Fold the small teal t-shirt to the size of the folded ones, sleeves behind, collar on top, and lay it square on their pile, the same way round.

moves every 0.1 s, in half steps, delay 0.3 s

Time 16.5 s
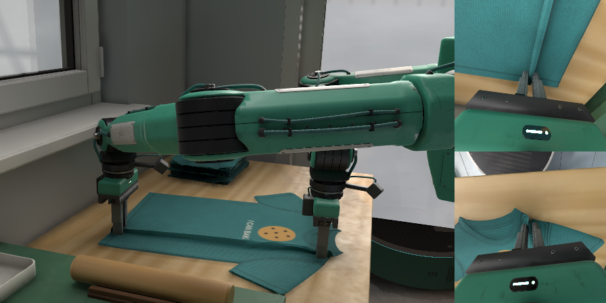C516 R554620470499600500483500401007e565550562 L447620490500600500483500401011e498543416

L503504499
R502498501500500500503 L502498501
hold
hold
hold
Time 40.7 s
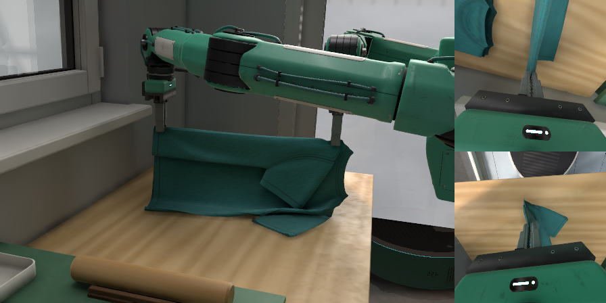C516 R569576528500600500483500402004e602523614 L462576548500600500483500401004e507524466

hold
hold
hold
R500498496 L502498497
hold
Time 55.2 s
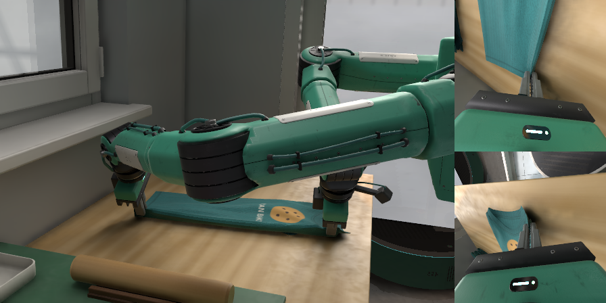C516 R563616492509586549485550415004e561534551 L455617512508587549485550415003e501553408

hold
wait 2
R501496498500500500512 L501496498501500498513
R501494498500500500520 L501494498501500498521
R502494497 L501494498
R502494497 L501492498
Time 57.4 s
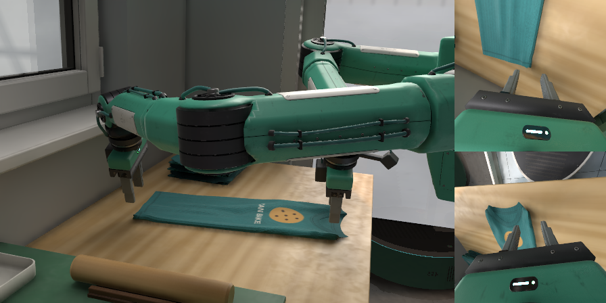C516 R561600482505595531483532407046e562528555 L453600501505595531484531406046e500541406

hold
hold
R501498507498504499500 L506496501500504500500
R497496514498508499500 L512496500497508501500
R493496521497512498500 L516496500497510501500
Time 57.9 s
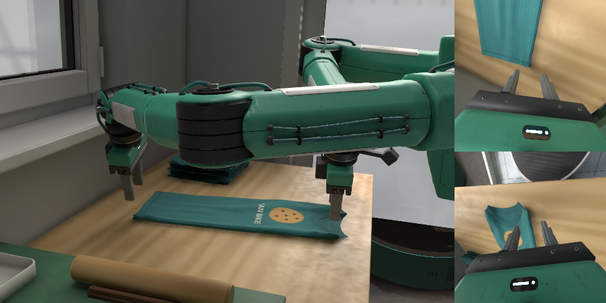C516 R561600481505595531484531406046e562528555 L453600501506595531484531406046e500541406

R491496525497514498510 L520494497497514501510
R487494532495518497500 L524494495496518500500
R484494537494522499500 L527494497496520500500
R481494542492524498500 L531494497493524501500
R479494545492526498500 L534494496493528501500
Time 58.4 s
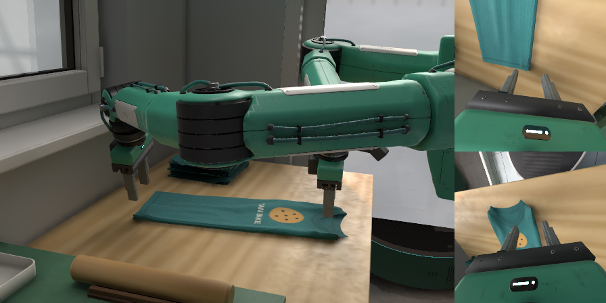C516 R557599488511596526471528408056e564529563 L458600500509596527471528408056e500540406

R476494546492530498500 L537494496493530501500
R476496546492530498500 L539494497493528501500
R476496546492530498500 L539494497493528501500e498490508
R476496546492530498500 L539496497493530501500
R475498544491530500500 L538496498492530502500
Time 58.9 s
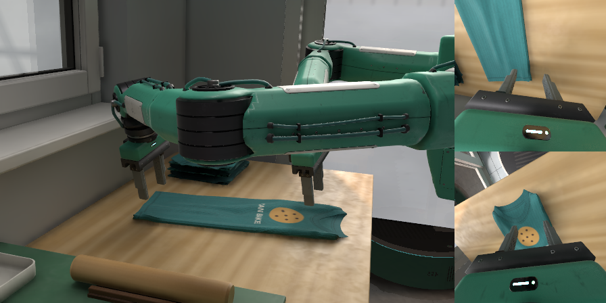C516 R551598499518597516451523416056e570530578 L466599500514597519451523416056e500540406

R475498541491530500500 L538496498494528503500
R476498539491530500500 L538496498495528502500
R474498538493530501500 L539498497495530502500
R474498538492530502500 L539498499494530503500
R475500536492530502500 L539498499494530503500
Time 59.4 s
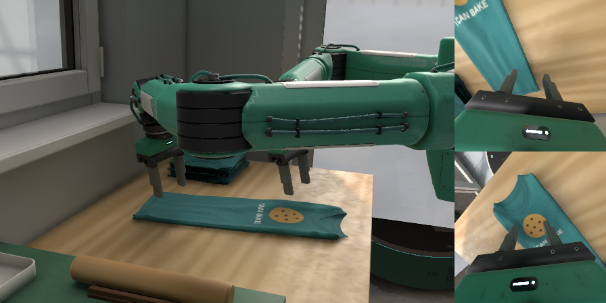C516 R544597511522597501429517432056e578534591 L476598499516598508429517432056e499538407

R473502535492530502500 L538498501494528503500
R474504534492530502500 L538502501494528503500
R472504533494530503500 L538506501494530503500e497496517
R472508533494528503500 L538508501494530503500e497496517
R473512531493528505500 L540510502494530503500e497496517
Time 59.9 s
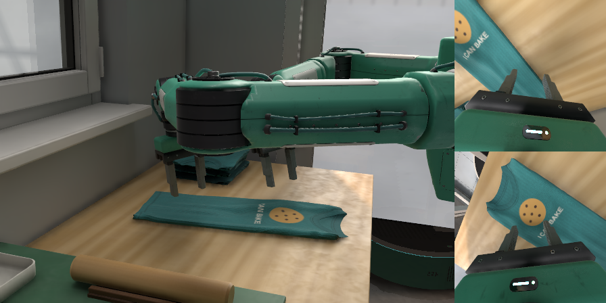C516 R536598520519597488412512453056e584537599 L486599499514599499412511453056e499537409

R475514532491530504500 L540514502495530504500
R473514531491530504500 L539512504494530506500
R474518529494530503500 L540516502494530506500
R476520526495528504500 L537518503495528504500
R477518524494528506500 L535518504496526502500
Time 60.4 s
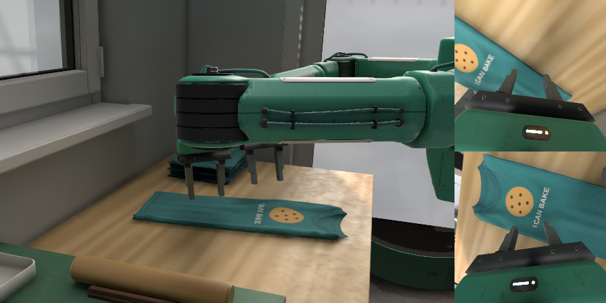C516 R527602530511596475402506481056e590541605 L497603499507599489402505482056e498536413

R478516519494524506500 L532516504496522502500
R480516519495522504500 L530514503495520504500
R482514515496520502500 L527514501496520502500
R486512513496516502500 L524512502498518503500
R487512511496514502500 L520510502498514503500
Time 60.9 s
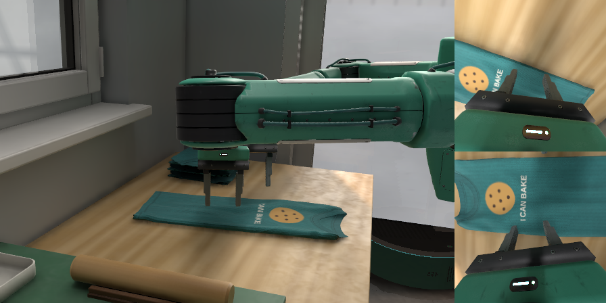C516 R521607535501595469400502505056e594545609 L505608500501599485400502505056e498538417

R490510510496512502500 L517508503499512502500
R493506508498510503500 L514506503499510502500
R495504504498508503500 L511504501499508502500
hold
hold
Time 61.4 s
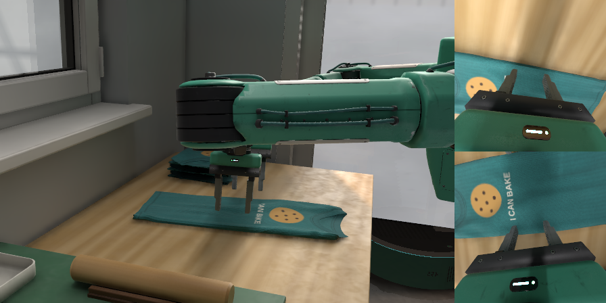C516 R517610538495594466401500516056e596548610 L510611501497599483401500517056e498539420

R501498498 L503498499
hold
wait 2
R503502499 L502502501
R501508498 L502508501
R500514500 L502516501
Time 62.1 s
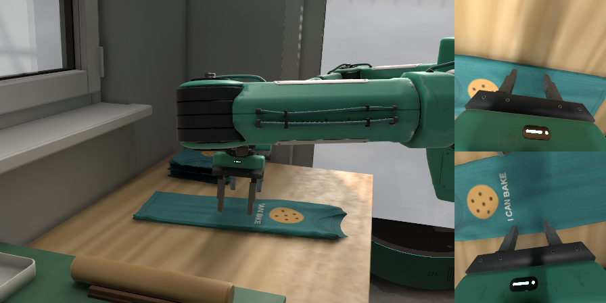C516 R517610538494594466401500517056e597548610 L510611501497599483402500518056e498539420

R500520500 L502520501
R501522498 L502522501
R501522498 L502524501498498499500
R501520498503500499500 L503522502
R503518499 L503520502
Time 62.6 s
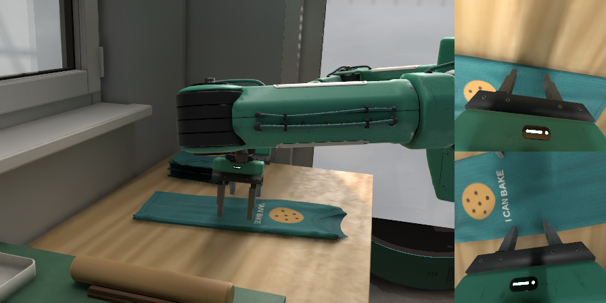C516 R517615538494594466401500517056e596551610 L510616501497599483402500518056e498542421

R503516499 L502516501
R500514500 L502512501
hold
R502508501 L503506499
hold
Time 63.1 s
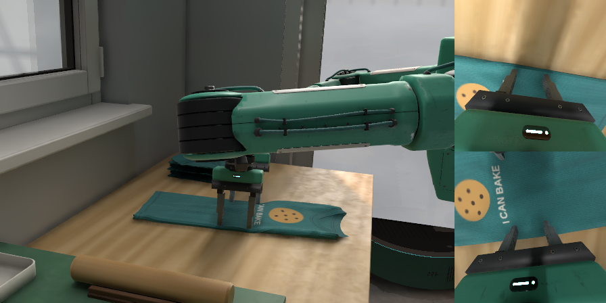C516 R516619538494594467401499517056e596553609 L510620502497598483401500517056e498544422

R503506499
L503504499
R502504501
L503502499
hold
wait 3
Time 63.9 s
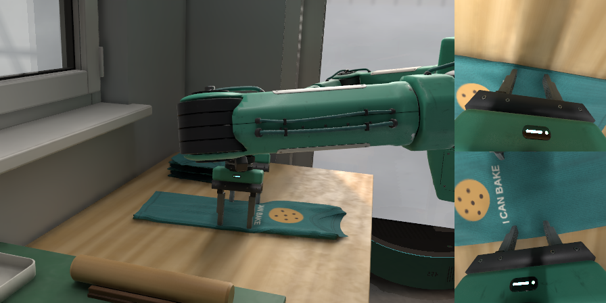C516 R516618538494594467401500517056e596553609 L510620501497598483401500517056e498544422

hold
R503504499500500500495 L503504499500500500494
hold
hold
R503504499501500498497 L501502498500500500497
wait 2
R503506499498500499496 L503504499500500500496
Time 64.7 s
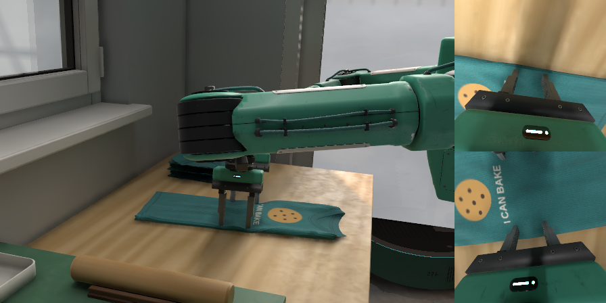C516 R516618538494594467401500517048e596553609 L510620502497598483401500517048e498544422

hold
R503504499
hold
R503504499500500500494 L501502498500500500494
hold
R503506499501500498497 L501504498
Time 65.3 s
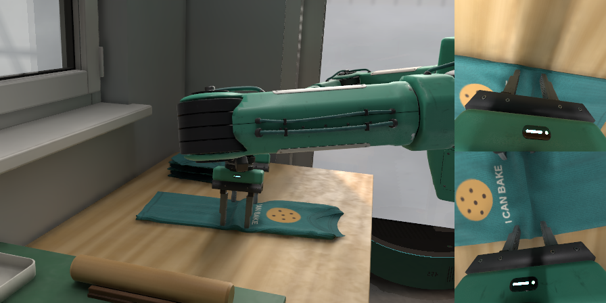C516 R516618538494594466401500517044e596553609 L510620502497598483401500517044e498544422

hold
R504504500
hold
R503504499500500500496 L501504498500500500494
R503506499
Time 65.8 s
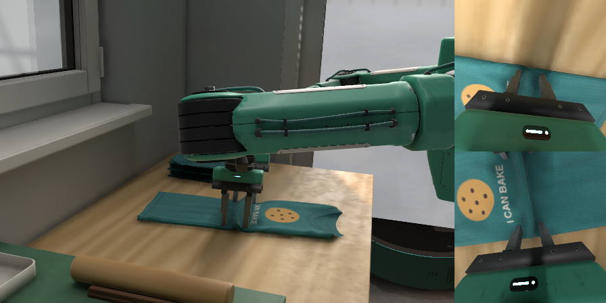C516 R516618538494594467401500517036e596553609 L510620502497599483401500517039e498544422

hold
R503504499 L501502498497500501497
hold
L503504499
R503506499501500498494 L503504499500500500496
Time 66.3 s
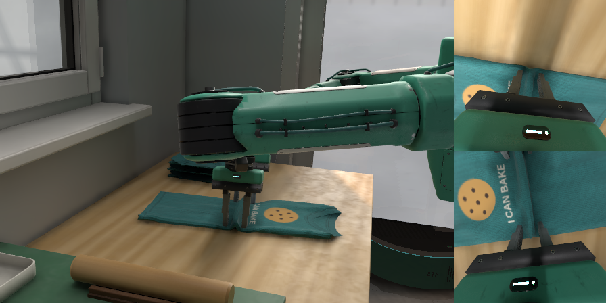C516 R516618538494594467402500517032e596553609 L510620502497598483401500517030e498544422

R503504499
L501504498500500500497
hold
R503506499500500500494 L501504498500500500495
hold
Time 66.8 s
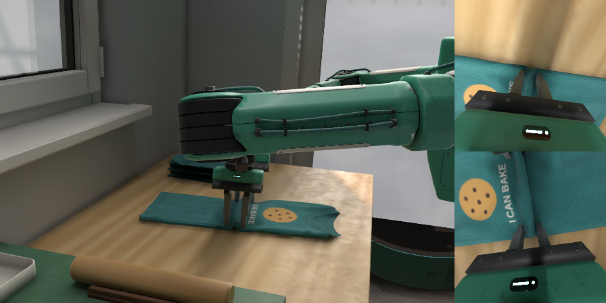C516 R516618538494594467402500517027e596553609 L510620502497598483401500517025e498544422

R503504499498500499497
L501504498
R503506499500500500491 L501502498500500500490
R503506499500500500491 L501504498500500500490
R503504499501500498494 L501504498500500500494
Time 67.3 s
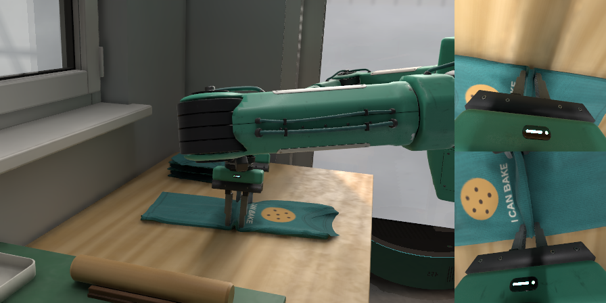C516 R516618538494594466402500517019e596553609 L510620502497598483401500517021e498544422

R503504499501500498494 L501504498500500500494
L501504498
hold
R503506499
hold
R503504499
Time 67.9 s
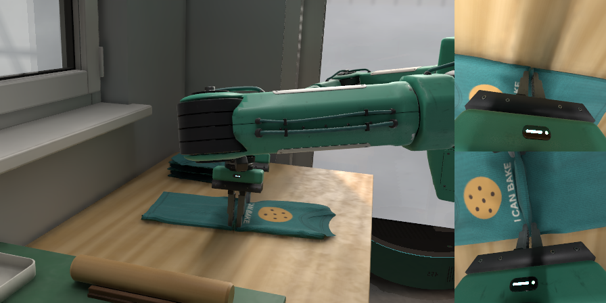C516 R516618538494594467402500518006e596553609 L510620502497599483401500517008e498544422

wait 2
R503502499 L501500498
R503492499e499492497 L501490498e500490504
R503478499e499476497 L501476498e500476504
R503460499e499464497 L503460499e500462504
R503448499e498456499 L504450498e500456504
R503446499e498456499 L503446499e501456503
R503450499e498458499 L503450499e500458504
R502458501e498462499 L502458501e500462504
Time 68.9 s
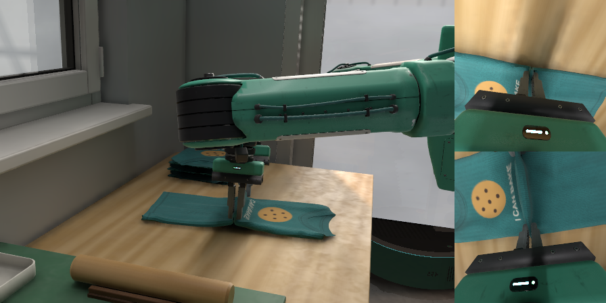C516 R516611538494594467402500517006e596545609 L510612501497599483401500517008e498537422

R502466501e499468497 L500464500e500468504
R500462500e499466497 L501462498e500466504
R501458498e498464496 L503460499e500462504
R503460499e499464497 L503460499e500464504
R503458499e499460497 L503458499e500462504
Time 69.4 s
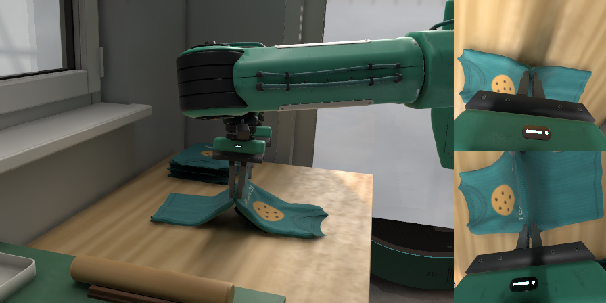C516 R516598538494594467402500518006e596534609 L510599501497598483401500517008e498526422

R503458499e498460499 L503458499e502460504
R503454499e498458499 L502454501e500458504
R503460499e498464499 L502460501e500462504
R502470501e499472497 L503470499e500470504
R502482501e498480496 L501482498e502480505
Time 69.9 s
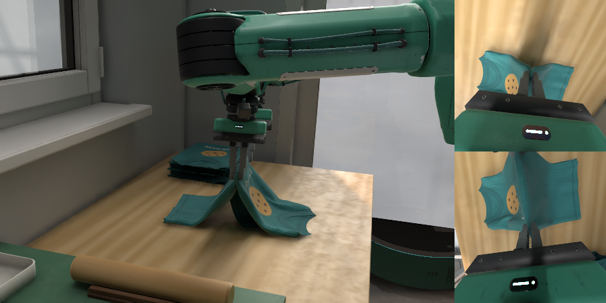C516 R516588538494594467402500517006e596523609 L510589502497599483401500517008e498514422

hold
hold
hold
hold
hold
